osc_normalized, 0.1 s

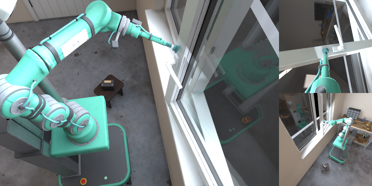R 528 91 1344, 89 -33 -33, -34 1 -94, 40. Camera 307 -402 1980, 7 46 -88, 99 -15 0

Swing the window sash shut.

[0.058, 0.008, 0.000, -0.005, -0.047, -0.016, -1.00]
